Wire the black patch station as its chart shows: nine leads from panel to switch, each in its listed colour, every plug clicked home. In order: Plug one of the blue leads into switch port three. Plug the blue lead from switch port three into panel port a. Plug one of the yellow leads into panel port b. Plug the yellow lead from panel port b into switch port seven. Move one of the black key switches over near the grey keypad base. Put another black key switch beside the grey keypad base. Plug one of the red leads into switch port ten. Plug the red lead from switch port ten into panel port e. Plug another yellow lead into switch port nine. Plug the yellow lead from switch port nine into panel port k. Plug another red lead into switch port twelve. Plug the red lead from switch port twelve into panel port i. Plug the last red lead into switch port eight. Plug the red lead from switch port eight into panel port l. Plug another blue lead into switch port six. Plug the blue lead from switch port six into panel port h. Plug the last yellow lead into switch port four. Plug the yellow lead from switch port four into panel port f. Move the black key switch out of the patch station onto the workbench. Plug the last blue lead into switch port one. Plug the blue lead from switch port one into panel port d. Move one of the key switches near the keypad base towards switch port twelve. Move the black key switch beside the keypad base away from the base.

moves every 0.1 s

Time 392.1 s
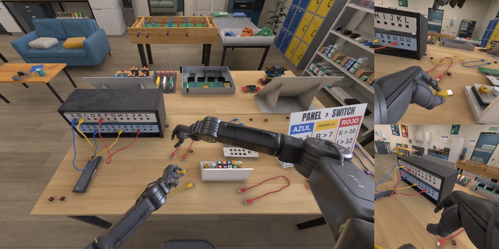C549 R491631339450585483467500594017t513519605i513560605m506536562r492534556l482533550e590588294 L494670327568567530540500408004t513473604i513452606m506462553r491464547l482465543e428626235 E500548

R534544449500513500500 L455485527500492500500e475491515
R532542451500512500500 L455485528500492500500e477491515
R530539454500512500500 L459487525500493500500e481491513
R527534460500510500500 L466489521501494500500e485492511
R523530465500509500500 L473491516501495500500e489494508
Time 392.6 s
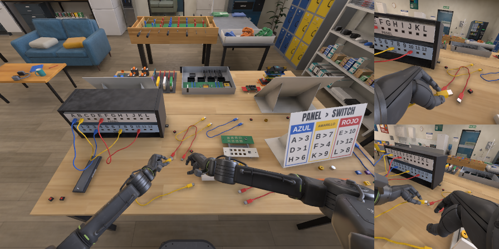C549 R505649319448585492485500599017t513519605i513560605m506536562r492534556l482533550e602601273 L476664339565567537550500413004t513473604i513452606m506462553r491464547l482465543e418622241 E500548

R520526470500508500500 L483494510
R517522474500507500500 L492497504500498500500
R511514483
R505507491
R502502497
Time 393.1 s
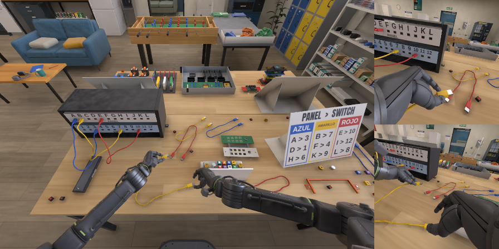C549 R512657310447585497494500600017t513519605i513560605m506536562r492534556l482533550e606605262 L472663342563567539552500415004t513473604i513452606m506462553r491464547l482465543e416621242 E500548

hold
hold
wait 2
R499500499
R498500500
hold
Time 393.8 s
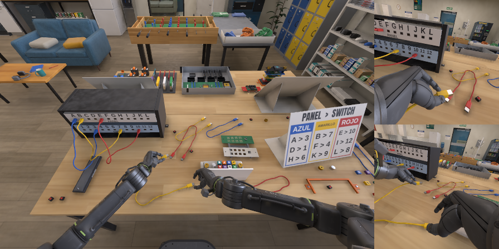C549 R512658310447585497494500600017t513519605i513560605m506536562r492534556l482533550e606605262 L472663342563567539552500415004t513473604i513452606m506462553r491464547l482465543e416621242 E500548

hold
hold
R499508497500505500500
R498517496500510500500
R496526495500515500500
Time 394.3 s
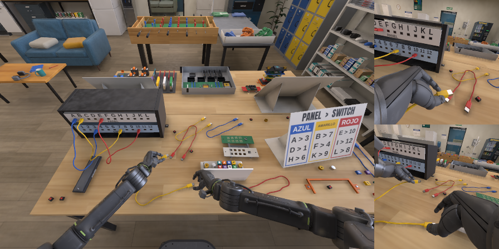C549 R511661309447585500501500600017t513519605i513560605m506536562r492534556l482533550e604607260 L472663342563567539552500415004t513473604i513452606m506462553r491464547l482465543e416621242 E500548

R495529494500517500500
R495527494500517500500e478523481
R496522494500514500500
R498514496
hold
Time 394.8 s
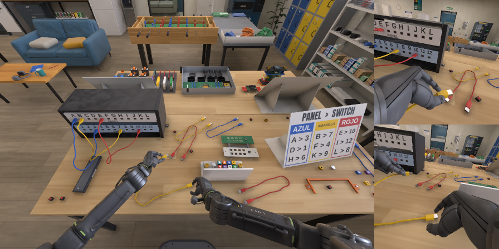C549 R510671308448585510521501598017t513519605i513560605m506536562r492534556l482533550e596616253 L472663342563567539552500415004t513473604i513452606m506462553r491464547l482465543e417621242 E500548

hold
hold
hold
R499503503499502495500
R498507507498503490500
R497510512497504485500
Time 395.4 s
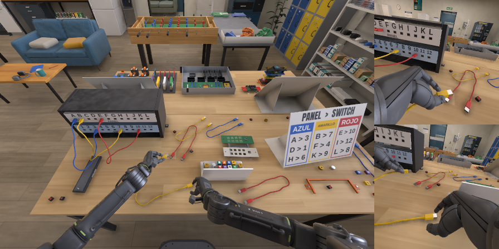C549 R509673309452587511523501597017t513519605i513560605m506536562r492534556l482533550e593617254 L472663342563567539552500415004t513473604i513452606m506462553r491464547l482465543e416621242 E500548

R497513514496505483500
R496515513496505483500
R496516511496504485500
R497515507497503490500
R497513504e487502508
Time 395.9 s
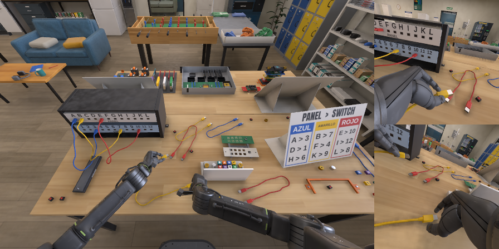C549 R509680314474596507529500596017t513519605i513560605m506536562r492534556l482533550e582621259 L472663342563567539552500415004t513473604i513452606m506462553r491464547l482465543e417621242 E500548

R499508501
hold
hold
R500500499t500504500i500497500
Rt500506500i500495500
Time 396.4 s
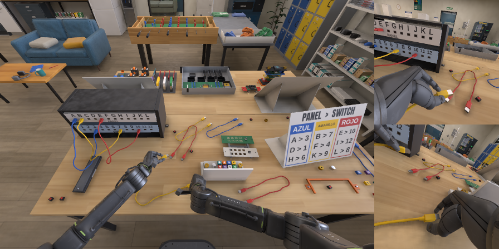C549 R508682315475597507530500596014t513520605i513559605m506536562r492534556l482533550e580621260 L472663342563567539552500415004t513473604i513452606m506462553r491464547l482465543e417621242 E500548

Rt500506500i500495500
Rt500505500i500495500
Rt500505500i500495500
Rt500505500i500495500
Rt500501500i500498500
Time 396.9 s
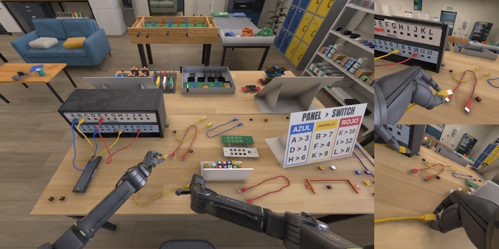C549 R508682315475597507530500596006t513527605i513553606m506536562r492534556l482533550e580621260 L472663342563567539552500415004t513473604i513452606m506462553r491464547l482465543e417621242 E500548

Rt501506498i501493498r500500499
Rt501511496i502488496m500500498r500500498l500500498
Rt502515494i503485494m500500497r500500497l501500498
Rt501514495
Rt501515495i502485495m500500497r500500498l501501498
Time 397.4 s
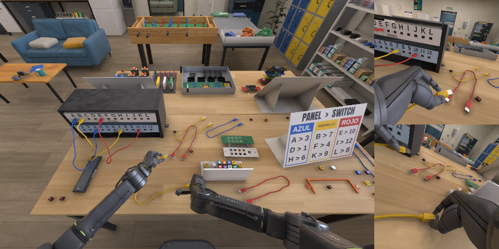C549 R508682315475597507530501596003t513528604i514551605m506536559r492534553l483533548e580621260 L472663342563567539552500415004t513473604i513452606m506462553r491464547l482465543e417621242 E500548

Rr500500498
Rt501516495i502485495m500500497r500500498l500500498
Ri503485494r500500498l500500498
Rt501516494m500500497r500500498
Rr500500498l500500498
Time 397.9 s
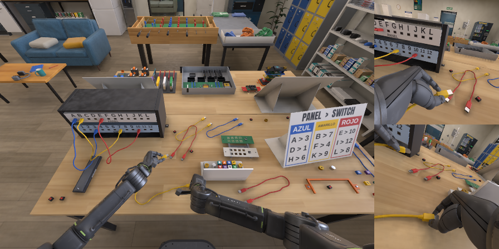C549 R508682315475597507530501596003t513528604i514551605m506537555r492534550l482534545e580621260 L472663342563567539552500415004t513473604i513452606m506462553r491464547l482465543e417621242 E500548

hold
Rt501512496i501488496l500500499
Rt500504499i500496499l500500501
Rt500499500i500501500m500500501r500500501
Rt500499500
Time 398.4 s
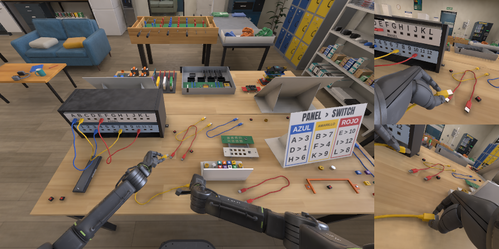C549 R508682315475597507530501596005t513527604i514553606m506536555r492533549l482534545e580621260 L472663342563567539552500415004t513473604i513452606m506462553r491464547l482465543e417621242 E500548

Rt500498500i500501500
Rt500498500i500502500
Rt500495500i500505500m500500501r500500501l500500501
Rm500500504r500500503
Ri499502500m500500505l500500501
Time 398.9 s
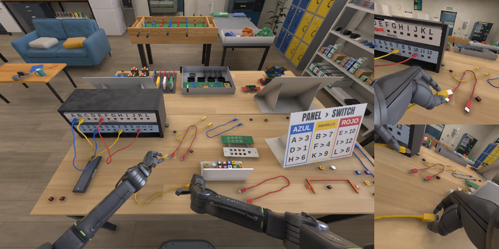C549 R508682315475597507530501596012t512522604i514557606m506536558r492533552l482534546e580621260 L472663342563567539552500415004t513473604i513452606m506462553r491464547l482465543e417621242 E500548

Rm499500505r500500503l500500501
Ri499500500r500501503l500500501
Rr500500502l500500501
Rm500500501l500500501
R499500499501498504500r500500501l501499503
R498500498503495508500
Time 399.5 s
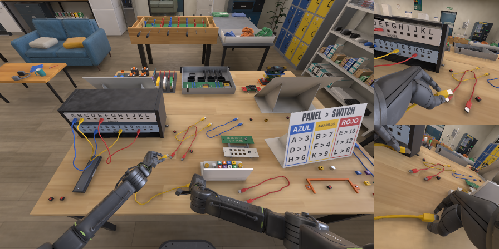C549 R508682315474596507529501596013t512522604i513558606m505536562r492533555l482533548e581621260 L472663342563567539552500415004t513473604i513452606m506462553r491464547l482465543e417621242 E500548

R498500498503494511500
R498500497503494512500l500500501 Lt503487496i502511496r500499500
R499500498502496509500
hold
hold
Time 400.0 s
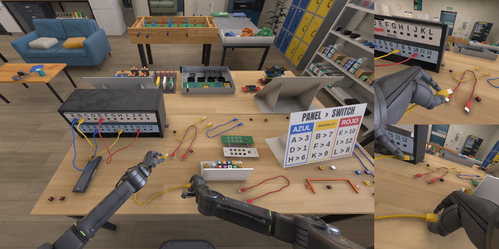C549 R507682315460591508522501598013t512521604i513558606m505536562r492534556l482533550e585620258 L472663342563567539552500415004t514473604i513452606m506462553r491464547l482465543e416621242 E500548

hold
Lt500486496
hold
hold
hold
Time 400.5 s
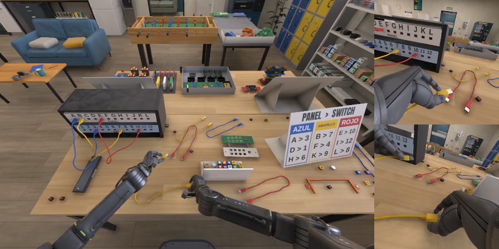C549 R507682315460591508522501598013t512521604i513558606m505536562r492534555l482533550e585620258 L472663342563567539552500415004t514473604i513451606m506462553r491464547l482465543e417621242 E500548

Rt500505500i500494500
hold
Rt500505500i500493500
Rt500504500i501493500
Rt500501500i501496500
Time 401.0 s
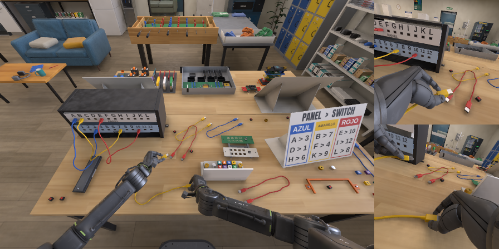C549 R507682315460591508522501598005t513526605i513551606m505536562r492534555l482533550e585620258 L472663342563567539552500415004t514473604i513451606m506462553r491464547l482465543e417621242 E500548

Rt500506498i501493497r500500499l500500499
Rt501513496i502487495m500500498r500500498l500500498
Rt502517494i503484493m500500497r500500497
Ri503486494l501500498
Rt502517494i503485494m500500497r500500498l501501498
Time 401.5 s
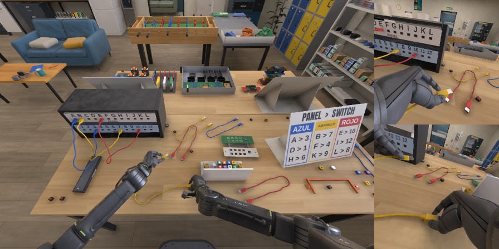C549 R507682315460591508522501598003t513527604i515549605m505536559r492534553l483533548e585620258 L472663342563567539552500415004t514473604i513451606m506462553r491464547l482465543e417621242 E500548

Ri501485494m500500497r500500498
Rr500500498l500500498
Rm500500497r500500498l500500498
hold
Rm500500498r499500498l500500498
hold
Rt501508498i501492498r500500499
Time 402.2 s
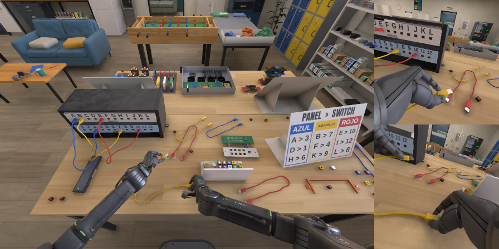C549 R507682315460591508522501598003t513528604i513549605m505536554r492534549l482533544e585620258 L472663342563567539552500415004t514473604i513451606m506462553r491464547l482465543e417621242 E500548

Rt500499500i500499500m500500501r501500501l500500501
Ri500501500
Rt500499500i500501500r500500501
Rt500499500i500502500 Lt500488496i502513496
Rt500498500i500502500
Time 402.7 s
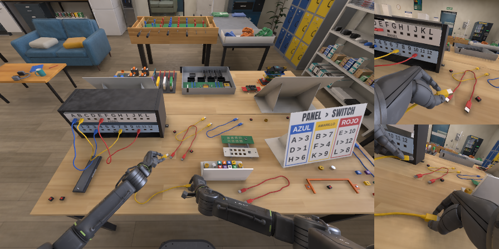C549 R507682315460591508522501598006t513525604i513552606m505537555r492533550l482533545e585620258 L472663342563567539552500415004t514473604i513451606m506462553r491464547l482465543e417621242 E500548

Rt500495500i500506499m500500502r500500502l500500501
Rt500496500
Rl500500501
Rm500500502r500500502l500500501
Rl500500501
Rm500500502l500500501
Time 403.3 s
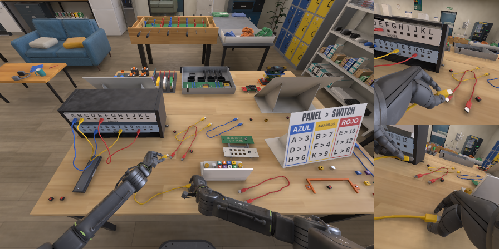C549 R507682315460591508522501598014t513521604i513558605m505536559r492533553l482533547e585620258 L472663342563567539552500415004t513473604i513451606m506462553r491464547l482465543e417621242 E500548

Rm500500502r499500503l500499503
R501500498500499500500m500500502
R502500498500498500500m500500502
R503499498500497500500m500500502
R502499499500497500500
R501499499
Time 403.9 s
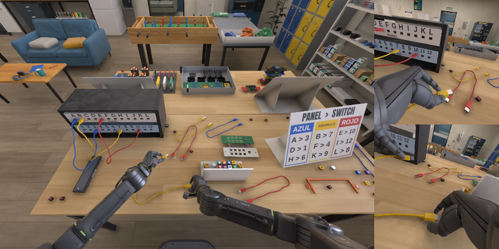C549 R507682314460591507519501598014t513521604i513558605m505536562r491533556l482532550e586619258 L472663342563567539552500415004t513473604i513451606m506462553r491464547l482465543e417621242 E500548

hold
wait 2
R499500500t500503500i500499500
Rt500505500i500497500
hold
R500499499t500504500i500497500
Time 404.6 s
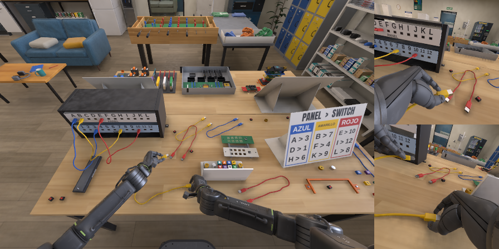C549 R507682314460591507518501598009t513525604i513556605m505536562r491533556l482532550e586619258 L472663342563567539552500415004t513473604i513451606m506462553r491464547l482465543e417621242 E500548

Rt500504500i500497500
Rt500504500i500497500
Rt500504500i500497500
Rt500501500i499500500
Rt500506498i500494498r500501499l501501500
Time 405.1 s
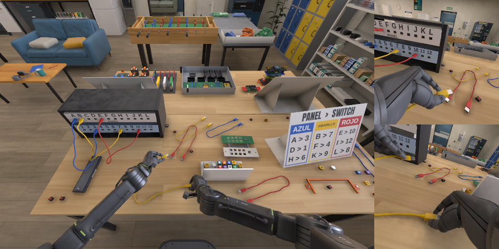C549 R507682314460591507518501598004t513528605i513554605m505536562r491533556l482532550e586619259 L472663342563567539552500415004t513473604i513451606m506462553r491464547l482465543e417621242 E500548

Rt501512495i502488496m500500498r500500497l501501498
Rt502515494i503485495m500500497
Rt501514495r500500497
Rm500500497l500500498
Rr500500498
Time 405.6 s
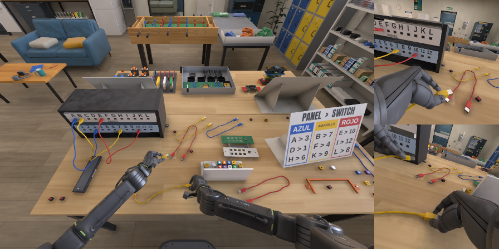C549 R507682314460591507518501598001t513530604i514552605m505536559r491534552l482533547e586619258 L472663342563567539552500415004t513473604i513451606m506462553r491464547l482465543e417621242 E500548

Ri501486495m500500497r500500498l500500498
Rr500500498l500501498
hold
Rm500500498r500501498l500501498
L499499499
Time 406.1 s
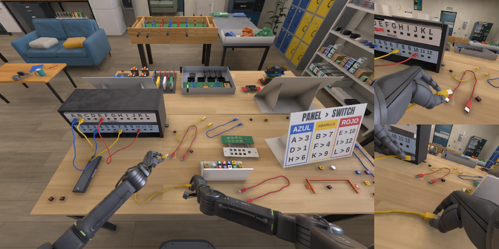C549 R507682314460591507518501598002t513530604i513552605m506536555r492534549l482534544e586619258 L472663342563567539552500415004t513473604i513451606m506462553r491464547l482465543e417621242 E500548

R501497499 L492498502500495500500
R501493499m500501499r500501499l500501499 L484497506500490501500
R501488499 L474496511500484501500
R502482499 L467495515500479501500
R503476499 L459494520499474501500e522509501
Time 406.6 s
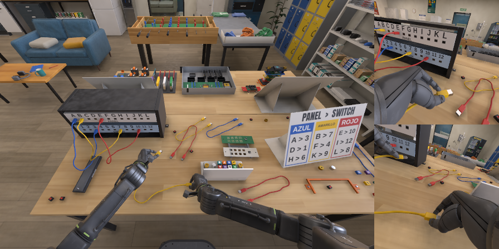C549 R508678314460591507518501598002t513530604i513552605m506537554r492535548l481536543e588619259 L462662347554567551568500427004t513473604i513451606m506462553r491464547l482465543e420623240 E500548

R503472496m500501499r500501499 L454493522499470501500e525509506
R500477485e509496498 L450492525499467501500e528508513
R496485471e506500490 L448491525500465501500e530507520
R491490456e502505481 L448491526499465501500
R485489450e497509478 L450493526499467501500t500488496i503514494
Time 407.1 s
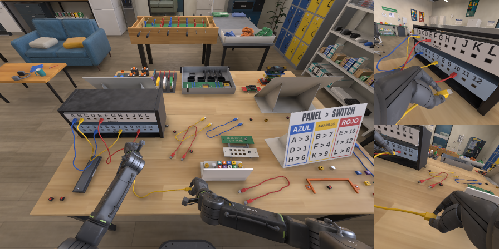C549 R506670304460591507518501598002t513530604i513552605m506538553r492536547l481536543e591618256 L439659359524569569595499468004t513473604i513451606m506462553r491464547l482465543e431626246 E500548

R475482463e486511487 L455496528499470501500e516495542
R467476484e475512501 L461499529499474501500e509490546
R469477512e473508516 L471504530500481501500i501512495e503486545
R478483530e477502524 L482508529500488500500e501485541
R488490538e484498525 L491510524500494500500e502486533
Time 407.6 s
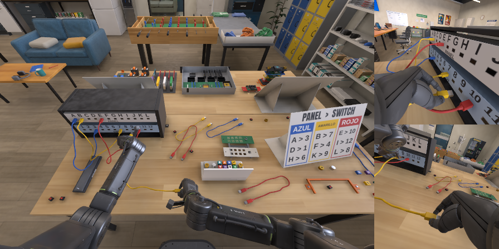C549 R495661304460592507519501598002t513530604i513552605m506538553r492536547l481536543e583621257 L425660372502569572600500498004t512473604i515452605m506462553r491464547l482465543e436622264 E500548

R494493535e489496522 L497508518
R496495527e492496517 L500504509t503487496i500512496
R498496520 L501501503
R499498511
R499498505
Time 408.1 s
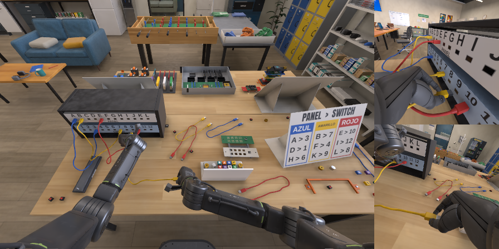C549 R493660314460591507518501598002t513530604i513552605m506538553r492536547l481536543e579620264 L424662375501569572600500499004t513473604i513452606m506462553r491464547l482465543e436620270 E500548

hold
hold
R501500499
hold
hold
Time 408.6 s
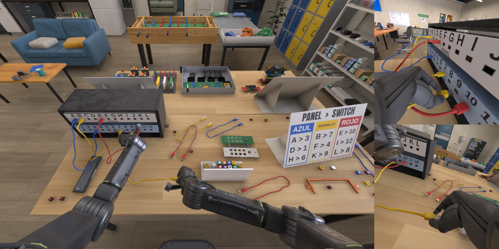C549 R493660314460591507518501598002t513530604i513552605m506538553r492536547l481536543e579620264 L424662376501569572600500499004t513473604i513452606m506462553r491464547l482465543e437620270 E500548

R501500499
hold
R501500499
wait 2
L501499502499497500500
L502499505498495500500
L502498507
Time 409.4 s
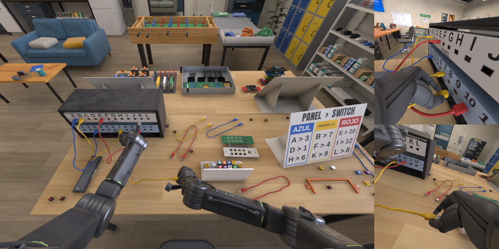C549 R493660314460591507518501598002t513530604i513552605m506538553r492536547l481536543e579620264 L424663377498570571600500503004t513473604i513452606m506462553r491464547l482465543e438619272 E500548

L502499507
L501499506
L500499504
L500498503
L500498502
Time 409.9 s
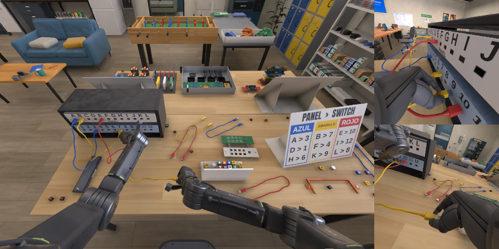C549 R493660314460591507518501598002t513530604i513552605m506538553r492536547l481536543e579620264 L424662379498571571600500504004t513473604i513452606m506462553r491464547l482465543e440617276 E500548

L501499503
L501500503
hold
hold
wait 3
L501500502t504485495i503515494
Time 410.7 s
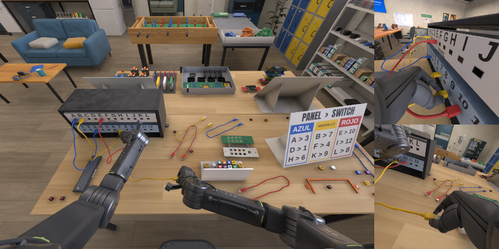C549 R493660315460591507518501598002t513530604i513552605m506538553r492536547l481536543e579620264 L425662380498571571600500504004t512473604i513451606m506462553r491464547l482465543e440617277 E500548

L501501503t505477491i505523489
Rt500513495 Lt505475490i505525488
L502500504t505475489
L502500505i505524488
L502500505
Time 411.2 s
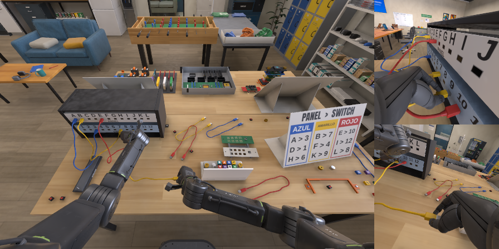C549 R493660315460591507518501598002t513530604i513552605m506538553r492536547l481536543e579620264 L425663381497571571600500504002t512472604i513452606m506462553r491464547l482465543e441616278 E500548

L502500504
L502499504
hold
hold
hold
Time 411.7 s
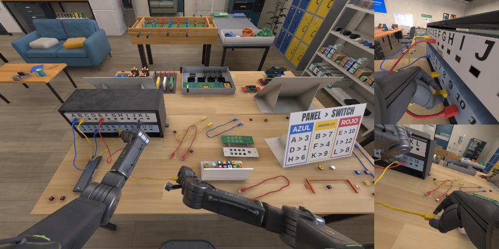C549 R493660315460591507518501598002t513530604i513552605m506538553r492536547l481536543e579620265 L425663382497571570600500504002t512471604i513451606m506462553r491464547l482465543e441615279 E500548

L501500503t505483494i504520491
L501500502t505488496i503515494m500500499
Lt505491498i502512496
L501500501t505494498i502510497
Lt504495499i501508498m500500501
Lt503496499i501507498m500501502r500501501l500501501
Lt502496499i501506498m500501503r500501502l501501502
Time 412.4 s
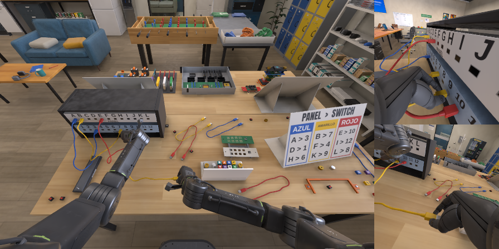C549 R493660315460591507518501598002t513530604i513552605m506538553r492536547l481536543e579620264 L425663382498571571600500504004t513473604i513451606m506462553r491464547l482465543e441616279 E500548

L501499499t501497499i501505498m500501504r500501503l501501503
Lr500501503
Li500504499m500500503l500501502
L500499499t500497500r500501502l500501502
Lt500498500m499500502
Lr500500502
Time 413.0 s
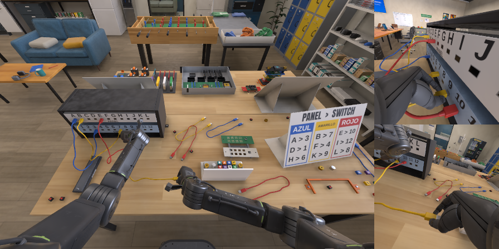C549 R493660314460591507518501598002t513530604i513552605m506538553r492536547l481536543e579620264 L425663381498571571600500504005t513474605i513451606m505463559r492466552l482467547e440616278 E500548

L500500498m500500502
Ll500500501
L501500498501500500500i500503499
L501500497501501500500
L501500496502502500500
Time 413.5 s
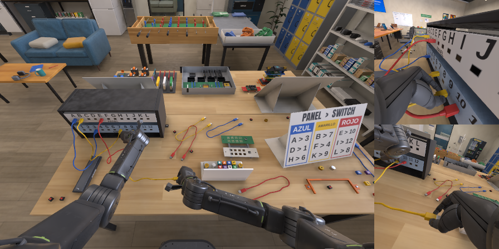C549 R493660314460591507518501598002t513530604i513552605m506538553r492536547l481536543e579620263 L425663381498570571600500503005t514474605i513450606m506463560r492466553l482467548e440616277 E500548

L500500494503503500500
L500501492504504500500
L500502490504505500500
L500502489505506500500
L500502489505507500500
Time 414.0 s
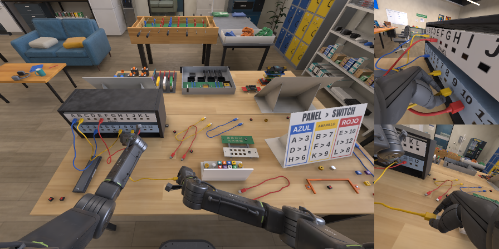C549 R493660314460591507518501598002t513530604i513552605m506538553r492536547l481536543e579620263 L425664378503566575600500496004t513474605i513451606m506463560r492466553l482467548e437619272 E500548

L500502490505506500500
hold
L501500497502502500500i500501500
hold
hold
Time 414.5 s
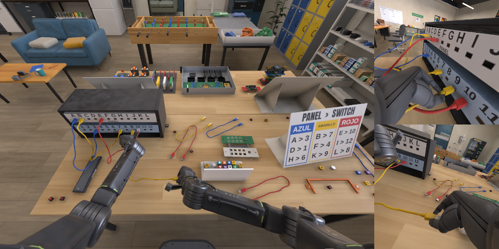C549 R493660314460591507518501598002t513530604i513552605m506538553r492536547l481536543e579620264 L425664376507563577600500491001t513472604i513453605m506463560r492466553l482467548e435621267 E500548

Li500501500
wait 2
L500499499503503500500t499499500i500502500
L499499499506506499500t500495499i501506498
L499500501506507499500t501491497i502510496m500500498r500500498l501500498
L500499504505506499500t501492498i502509497m500500497
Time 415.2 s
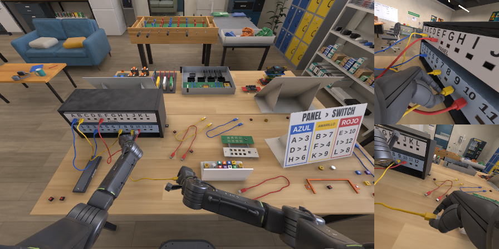C549 R493660314460591507518501598002t513530604i513552605m506538553r492536547l481536543e579620264 L425664376512559580599500485000t513470604i514455605m506463559r492466552l482467547e433621266 E500548

L501499506t500495499i501505499r500500498
L502499508t500494499i501506498m500500497r500500498l500499498
L502499511t501492498i501508497r500500498
L503499512t501490497i501509497m500500497r500500498l500499498
L504498514t502488497i502509497r500499498
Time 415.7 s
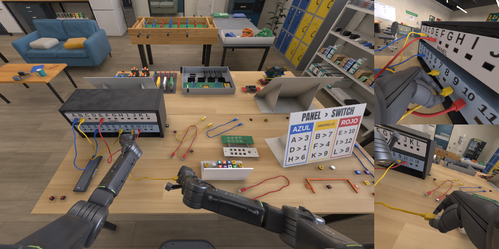C548 R494660315460591507518500598002t513530604i513552605m506538553r492536547l481536543e579620265 L425664379514557581599500483000t512472605i514457605m506463555r492466550l482466545e433621269 E500548

L505499515t502487496i502510496m500500498l500499498
L505500516t502487496i502511496m500499498r500499498
L506499517
L506499517r500499499
hold
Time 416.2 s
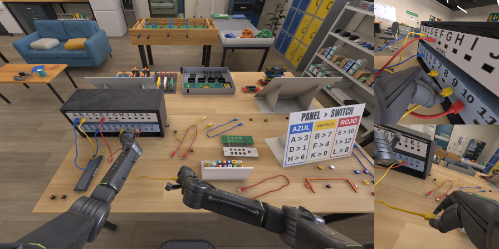C548 R494660316460591507518500598002t513530604i513552605m506538553r492536547l481536543e580620267 L425664382513558581599500484000t511471605i514457605m506462553r492464547l482465543e435620273 E500548

hold
hold
hold
hold
R496500512500495501500 L506499511
R489499520500490501500 L504499506
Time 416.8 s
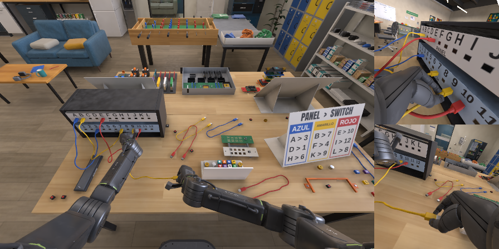C548 R493660317460591506515500599002t513530604i513552605m506538553r492536547l481536543e580620267 L425664381513558581599500484000t511471604i514456605m506462553r492464547l482465543e435620272 E500548

R480497529500483501500 L504499502
R474495534500479501500 L504499499t502487496e494502494
R468493539500474502500 L504499499t502492497i501506497m500501502r500501501l500500501
R464491542499472502500 Lt501501499i500497499m500500505r500502503l501503503
R464490542499471502500e475466552 L503497498t501507500i499490500m500501508r500501504l501502506
